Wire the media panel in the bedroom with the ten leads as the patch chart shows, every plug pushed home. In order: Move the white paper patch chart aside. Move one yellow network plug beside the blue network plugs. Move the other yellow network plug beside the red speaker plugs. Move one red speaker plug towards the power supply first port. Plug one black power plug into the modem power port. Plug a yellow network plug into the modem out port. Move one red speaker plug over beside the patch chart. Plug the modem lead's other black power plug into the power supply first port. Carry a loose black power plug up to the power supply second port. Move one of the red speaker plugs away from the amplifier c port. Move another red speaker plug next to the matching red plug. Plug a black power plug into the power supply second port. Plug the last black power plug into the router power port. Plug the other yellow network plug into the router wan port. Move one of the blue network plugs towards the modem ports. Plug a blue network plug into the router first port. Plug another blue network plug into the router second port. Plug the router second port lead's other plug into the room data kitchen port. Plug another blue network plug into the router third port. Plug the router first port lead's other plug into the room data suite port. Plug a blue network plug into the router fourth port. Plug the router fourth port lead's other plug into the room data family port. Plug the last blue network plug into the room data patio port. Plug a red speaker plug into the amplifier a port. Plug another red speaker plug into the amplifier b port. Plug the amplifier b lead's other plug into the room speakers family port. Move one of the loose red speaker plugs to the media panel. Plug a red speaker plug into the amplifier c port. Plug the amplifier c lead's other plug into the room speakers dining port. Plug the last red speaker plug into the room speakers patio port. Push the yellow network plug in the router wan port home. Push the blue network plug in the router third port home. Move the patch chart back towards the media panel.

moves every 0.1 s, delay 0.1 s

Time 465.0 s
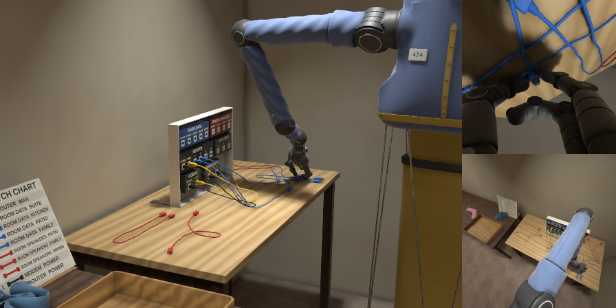C514 R582683912511577563438456565000t500472670i515512678m485475619e518520861

Rt500499501
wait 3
R501502501
hold
Rt500500499
Rt500502496
Rt500501498
R500502501t500499501
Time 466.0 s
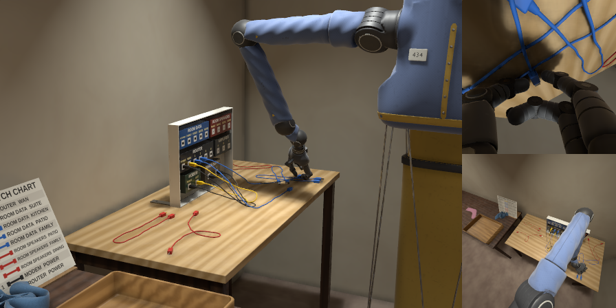C514 R582683912511577562438456565000t500474667i515512678m485475619e518520861

Rt500498503
R501501501t500498503
R502502501
hold
Rt500499499
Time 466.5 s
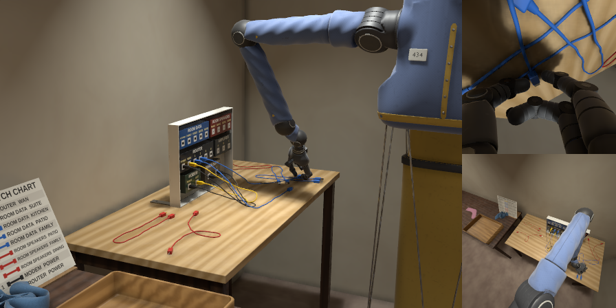C514 R582684912511577562438456565000t500474669i515512678m485475619e518520861

Rt500499497
Ri500498500
Rt500499501i500483490
Rt500498503i500481489
Rt500498504i500483490
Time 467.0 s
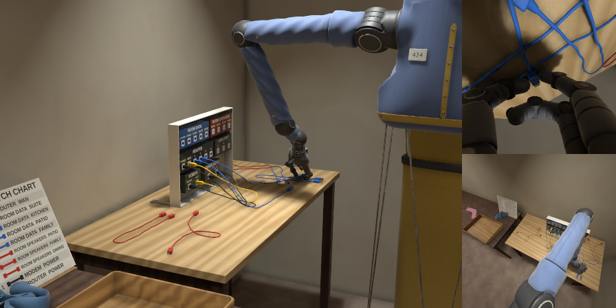C514 R582684913511577562438456565000t500474666i515504674m485475619e519520861

Rt500499502i500480486
Rt500502500i500478485
Rt500504498
Rt500507496
Rt500509495
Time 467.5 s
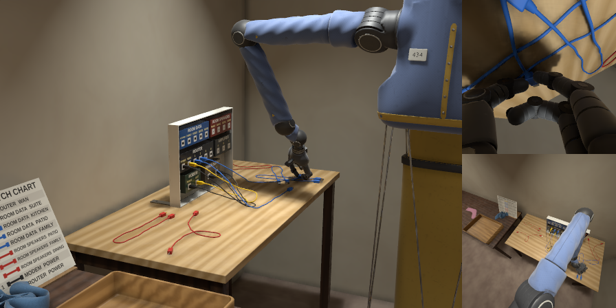C514 R582683913511577563438456565000t500472668i515499670m485475619e518520861

Rt500510494
hold
hold
hold
hold
R501488499
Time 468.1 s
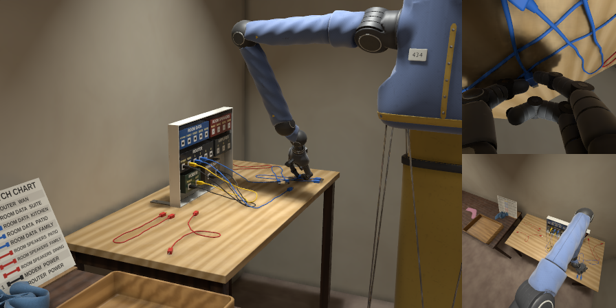C514 R582684913511577563438456565000t500472665i515499670m485475619e519520861

R501473498500501500500
R498458494500505500500
R495452487500511500500
R490461477500520499500
R487476470499527499500
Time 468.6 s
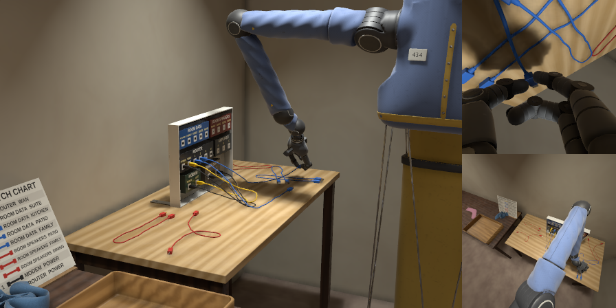C514 R581668910515577561443456569000t500472665i515499670m485475619e512507851

R485486467499530499500
R486489467499531499500
R486490467499531499500
R486490468499531499500
R486491467499531499500
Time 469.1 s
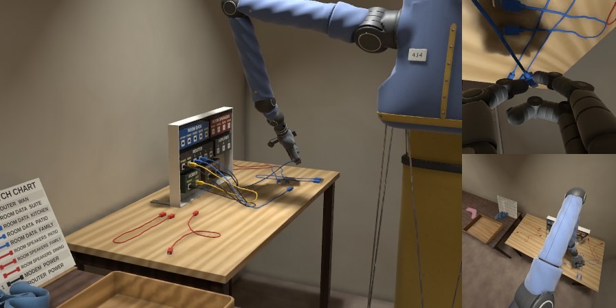C514 R574659891545578543489457590000t500472665i515499670m485475619e509486837

R486491467499532499500
R487490468498532499500
R487490468498531499500
R488490468498531499500
R487490468499531500500
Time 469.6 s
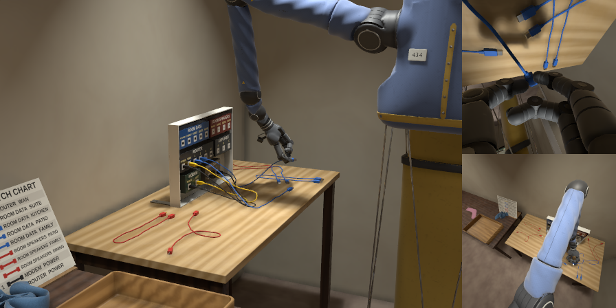C514 R567654875560578515533458585000t500472665i515499670m485475619e511478837

R488490468499531500500
R488490468498531499500
R488491468498531499500
R489491468498531500500
R489490467498532500500
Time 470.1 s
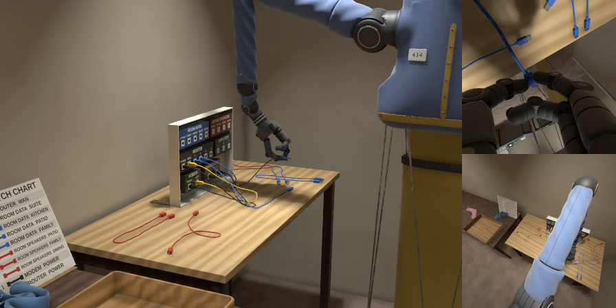C514 R560647856558578477575459552000t500472665i515499670m485475619e518469846

R489489467498532500500
R489490467498531500500
R490490467498531500500
R489490468498531500500
R486489470498531501500
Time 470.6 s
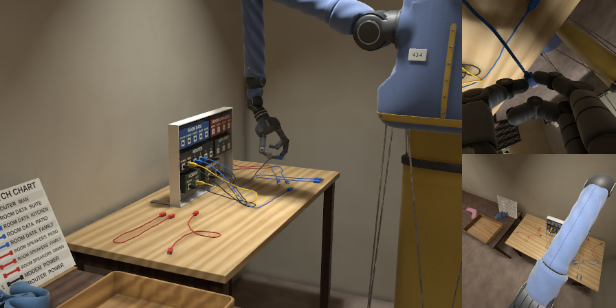C514 R553642838538577449591459506000t500472665i515499670m485475619e527463857

R483488472498531501500
R480488475499532501500
R476487479499532501500
R473486480499531501500
R472486481499531501500
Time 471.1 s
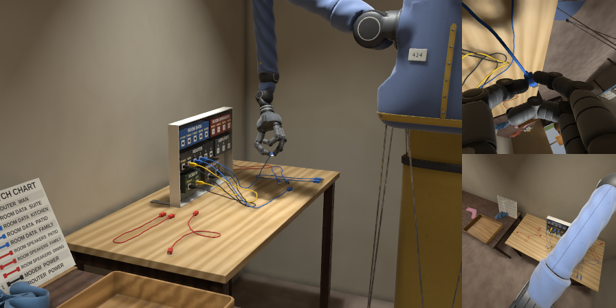C514 R542635825504577436581460457000t500472665i515499670m485475619e536459865

R472486482499531502500
R472486481499531502500
R472486480500531502500
R472486480500531501500
R472486480500531501500
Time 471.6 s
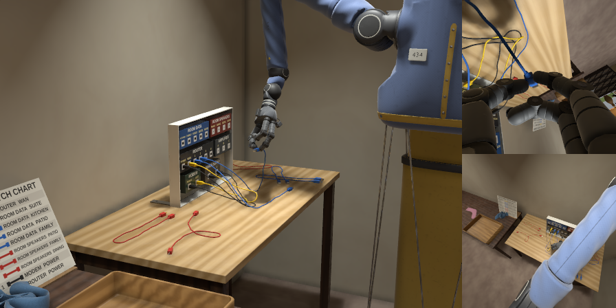C514 R527629817472576442552461424000t500472665i515499670m485475619e542455869

R472487480500531502500
R471486479500531502500
R471486479500531501500
R472486480501530501500
R475488482501527501500
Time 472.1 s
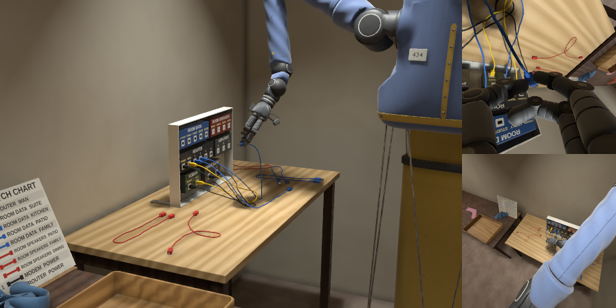C514 R510620806443576468500461408000t500472665i515499670m485475619e544453870

R478489484501523501500
R481491485501521501500
R484492487501518501500
R486493489501515501500
R487493491501514500500
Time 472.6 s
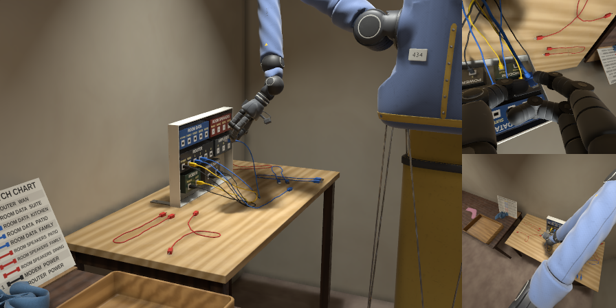C514 R499615799435575492466461414000t500472665i515499670m485475619e538451861

R487494491501514500500
R485493492501515500500
R482493493501515500500e475501462
R480493493501515500500e476504463
R480493494501516500500
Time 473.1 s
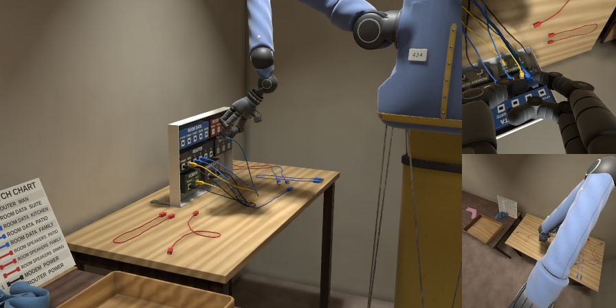C514 R490611795435575509446461425000t500472665i515499670m485475619e526450843

R471492501501514500500
R457491510501511500500
R451497519501507500500e505497506
R452507523e503504510
R463519518e497515510
